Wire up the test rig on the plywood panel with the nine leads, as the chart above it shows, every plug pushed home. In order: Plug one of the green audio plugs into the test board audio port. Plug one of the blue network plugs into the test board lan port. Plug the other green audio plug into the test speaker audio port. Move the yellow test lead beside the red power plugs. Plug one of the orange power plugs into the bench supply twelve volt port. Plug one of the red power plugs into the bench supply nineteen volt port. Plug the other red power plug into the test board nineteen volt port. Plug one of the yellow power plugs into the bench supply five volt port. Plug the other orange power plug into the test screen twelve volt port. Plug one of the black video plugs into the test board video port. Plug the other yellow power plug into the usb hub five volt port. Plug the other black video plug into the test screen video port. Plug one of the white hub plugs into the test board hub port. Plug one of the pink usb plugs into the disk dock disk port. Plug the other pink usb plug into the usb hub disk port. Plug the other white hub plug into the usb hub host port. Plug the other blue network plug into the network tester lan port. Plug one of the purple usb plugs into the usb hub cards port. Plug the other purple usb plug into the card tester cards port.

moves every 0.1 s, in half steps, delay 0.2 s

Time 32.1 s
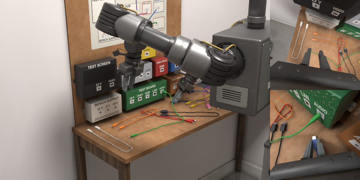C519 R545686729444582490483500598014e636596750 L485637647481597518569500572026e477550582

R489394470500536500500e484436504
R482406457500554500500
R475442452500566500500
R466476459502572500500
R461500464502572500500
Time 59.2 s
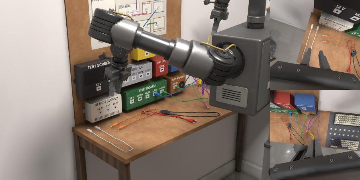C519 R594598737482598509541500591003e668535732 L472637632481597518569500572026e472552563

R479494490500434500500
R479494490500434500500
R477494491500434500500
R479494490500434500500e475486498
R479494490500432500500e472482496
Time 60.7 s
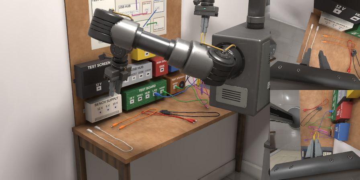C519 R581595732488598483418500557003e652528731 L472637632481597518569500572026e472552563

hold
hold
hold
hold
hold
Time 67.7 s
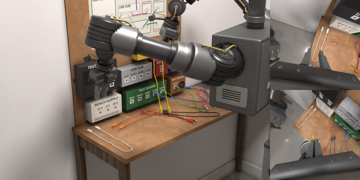C519 R517604648466594497490500600003e581520689 L459635617481597518569500572026e471554546

R443516431
R463510457
R483504481
L502498502
hold
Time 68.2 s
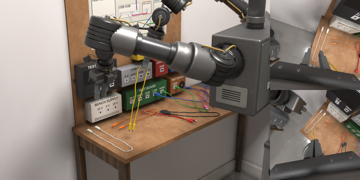C519 R502608630466594497490500600003e571525673 L458635617481597518569500572026e471554546

hold
hold
hold
hold
hold
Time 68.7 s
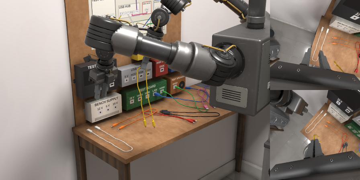C519 R502608630466594497490500600003e571525673 L459635617481597518569500572026e471554546

hold
hold
hold
hold
hold
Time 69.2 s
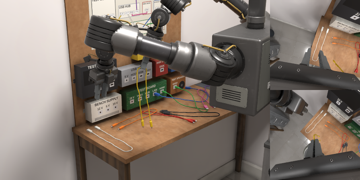C519 R502608630466594497490500600003e571525673 L459634617481597518569500572026e471554546

hold
hold
hold
hold
hold
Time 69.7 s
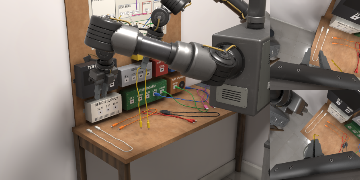C519 R502608630466594497490500600003e571525673 L459635617481597518569500572026e471554546

hold
hold
hold
hold
hold
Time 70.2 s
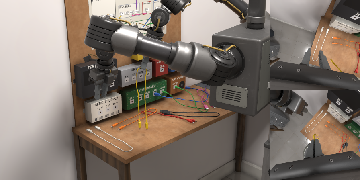C519 R502608630466594497490500600003e571525673 L459635617481597518569500572026e471554546

hold
hold
hold
hold
hold
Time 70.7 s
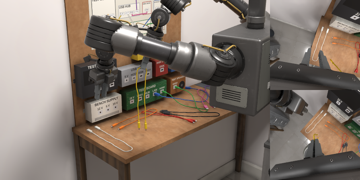C519 R502608630466594497490500600003e571525673 L459635617481597518569500572026e471554546

hold
hold
hold
hold
hold
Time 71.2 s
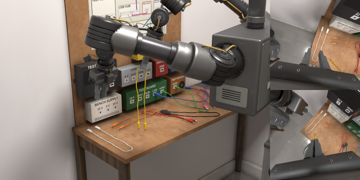C519 R502608630466594497490500600003e571525673 L459635617481597518569500572026e471554546

R502502502
R509520504500504500500
R518542508500508498500
R532568515500514498500
R542584523499520496500
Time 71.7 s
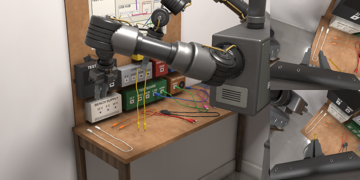C519 R504612630466594498492500600003e570527674 L459634617481597518569500572026e471554546

R557590532499528496500
R564584539501532496500e487528524
R571578543501534496500e489526523
R573576543499534496500e489528523
R571576543499534496500e485534522
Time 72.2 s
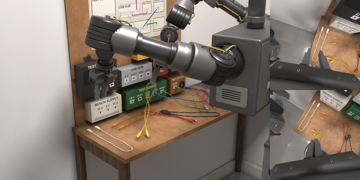C519 R517632638469595505515500599003e566534680 L459635617482597518569500572026e471554546

R569580542499536494500e481540517
R567584540499536494500e478548511
R566586536499538494500
R565588534499538496500
R563586533497538497500
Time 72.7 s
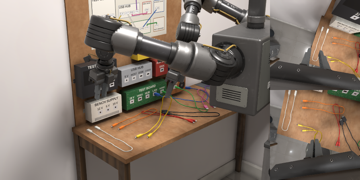C519 R532650647474596511541500591003e561545684 L459635617481597518569500572026e471554546

R561588533497536497500e476592528
R557590532497536495500e479606536
R552594529497534495500e487622540
R545592525497532495500e494614534
R535576517497526497500
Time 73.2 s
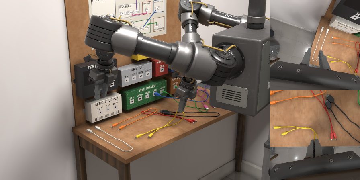C519 R548674656483597516570500572003e556568691 L459634617481597518569500572026e471554546

R523552511498520498519
R513530505
hold
hold
R500496500
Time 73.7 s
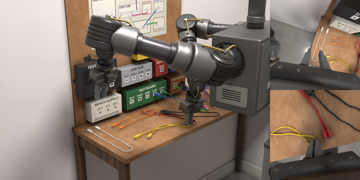C519 R554687658487598516579500561019e556582695 L459634617481597518569500572026e471554546

R500482500
R500464500
R500444500
R500432500
R500440502
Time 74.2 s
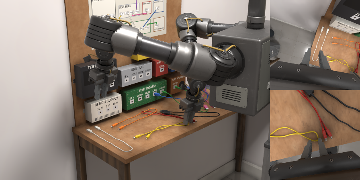C519 R554682658487598516579500561022e556576695 L459635617481597518569500572026e471554546

R500454500
R500478500
R500490500
hold
hold
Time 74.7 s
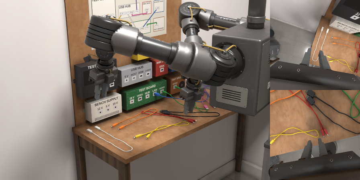C519 R554671659487598516579500561022e558567696 L459634617481597518569500572026e471554546

hold
R505492513500500500504 L506508509500490502495
R510480533500498500500 L511518520503478503500
R514464560502496502500e539458553 L521530538503462505500
R518452580502494502500e557446571 L526540551503450505500
R524442595502494502500e580438588 L532548560504440507500
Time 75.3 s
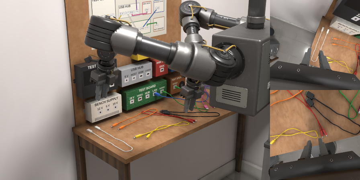C519 R555667664487598517578500562026e562563701 L460638620477596517559500581021e471555551

R526438603502492502500 L535552562504434509500e516500634
R527436607502492502500 L535554564505432511500e530496649
R527434607502492502500 L533552564503432512500e542504655
R529434606502492502500 L535552564500432510500e554514654
R526434605502492502500 L535554562498432511500e566524651
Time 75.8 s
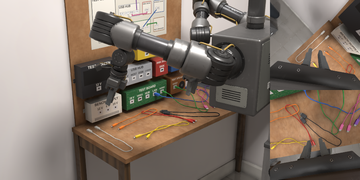C519 R560654686484597517574500567026e586549724 L467649634465594505515500599021e475556584

R524440597502494502500 L535552562499432513500e576528643
R520448586502494502500 L535554562498432511500e587538636
R514460562 L535552562496432511500e593550626
R509474541502496500500 L532552560496434509500e592572612
R504486519 L529552557494438510500
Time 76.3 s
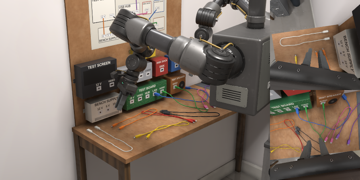C519 R566639711481597518570500571026e616544737 L476663651461590479453500588021e494564619

L524550552495446507500
L517544539497464505500
L508538525500480502500
L500524510
R500500498
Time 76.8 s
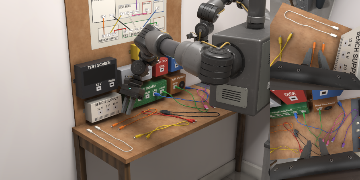C519 R567637714482597518569500572026e619543738 L482674661468587462424501565021e513585636

hold
hold
hold
hold
L493510489500498500500
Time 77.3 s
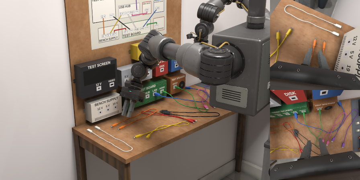C519 R567637713482597518569500572026e619543738 L482676662469587462423500564021e514586637

L486520476
L480536466498498500500
L477542464
L483540469500498500500
L487530480500498500488
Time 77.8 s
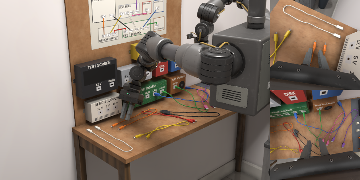C519 R567637713482597518569500572026e619543738 L479682657469586461422500563021e510589634

L494518491
hold
hold
hold
hold
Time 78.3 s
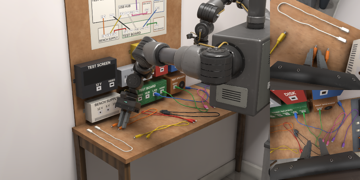C519 R567637713482597518569500572026e619543738 L477686654469586460422500562010e508592633

L500496498500502500500
L503484493500508500500
L503472485500516502500
L505474466500534500500
L509486449500552500500e442436452
L511496440500562498500e446444451
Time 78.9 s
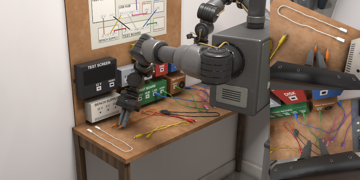C519 R567637714482597518569500572026e619543738 L477683653466586463426500568010e502585629

L511500442500560500500e457454457
L509512459500544500500
L507528476500524498517
L502524491500510498500
hold
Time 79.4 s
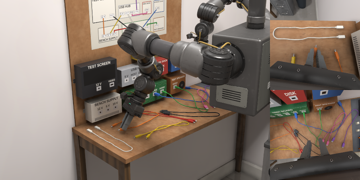C519 R567637713482597518569500572026e619543738 L479683640453586481462499593010e493577620

hold
hold
hold
L502498500
L502486502
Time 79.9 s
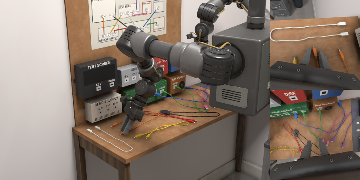C519 R567637713482597518569500572026e619543738 L479686640453587483465500594027e493578620

L507470503498500502496
L520458508497500507500
L534456513496500511496
L536466514494500512500
L529478512496500509500
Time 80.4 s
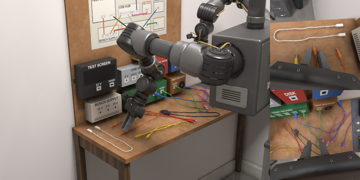C519 R567637713482597518569500572026e619543738 L483679641450585481465500594021e496574623

L516492507497500507500
L506498501
hold
hold
hold
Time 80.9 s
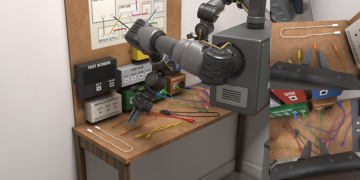C519 R567637713482597518569500572026e619543738 L487676643446582480465500594021e501573627

L493498516500498500512
L483494535500496500500
L469490561500494498500
L460488577500494498500
L456488584502492500500e538514530
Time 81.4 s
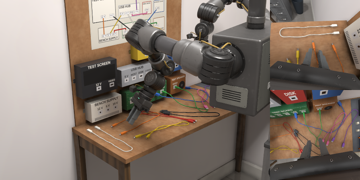C519 R567637713482597518569500572026e619543738 L484675649447582478463500593033e503574628

L459492581502494502500
L470504558500496502500
L485518532500498500500
L492516512
L498508502
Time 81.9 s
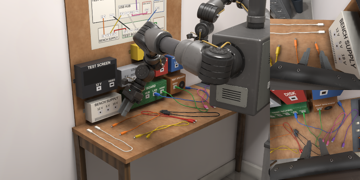C519 R567637714482597518569500572026e619543738 L476675664448582476458501591033e511580635

hold
hold
hold
L491510496500498500500
L482522492
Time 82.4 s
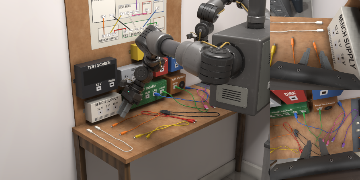C519 R567637713482597518569500572026e619543738 L475676665448582476458500591033e511581635

L472536486500498500500e481540488
L468540485500498500500e481544488
L472538486e482542486
L479526490e490526490
L492516494e492516494
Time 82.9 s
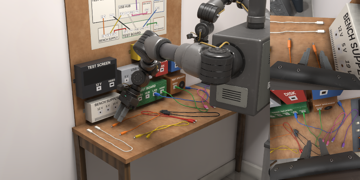C519 R567637713482597518569500572026e619543738 L470683663449582475456501590033e508589633

L498504498500500502500
L500500500
L500498500500500500477
hold
hold
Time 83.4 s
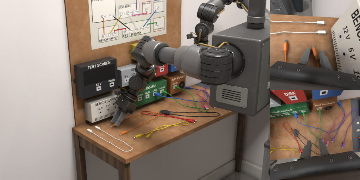C519 R567637713482597518569500572026e619543738 L468686662448582475456500590033e507591632

hold
L500502500
L500508500
L500514500
L500516500
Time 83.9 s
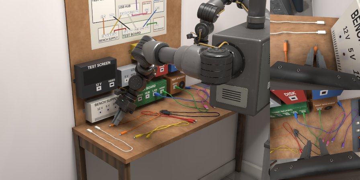C519 R567637713482597518569500572026e619543738 L468686662448582475456500590011e507591632

L500516500
hold
hold
L500512500502500500495
L500512500502500498495
L500512500502500498495
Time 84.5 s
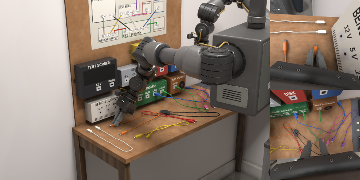C519 R567637713481597518569500572026e619543738 L468687662448582475456500590011e508593633

hold
L498500500
L498480500
L496458499500510500500
L493444497500528500500
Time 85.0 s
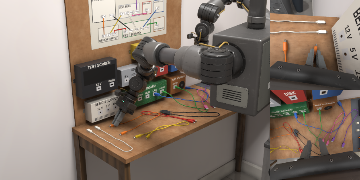C519 R567637713482597518569500572026e619543738 L468686662448582475456500590010e507591632

L494450493500548500500
L490466492500560500500e438444446
L488480491500566500500e429464432
L486488493500570500500e419486416
L487488495500570500500e416500402
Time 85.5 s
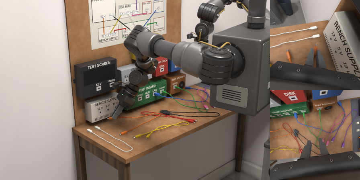C519 R567637713482597518569500572026e619543738 L467676661443582493488500599010e494577621

L488484492500570500500e417502390
L488484492500570502500e423508378
L488486492502570500500e433500378
L485490495502566500500e447496385
L482492502500562500500e460498398
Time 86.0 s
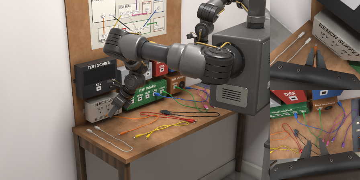C519 R567637713482597518569500572026e619543738 L463672659450581529550500586010e476577596

L478500513500548500500e472520424
L475508524500528500500e487528462
L477514524
hold
hold
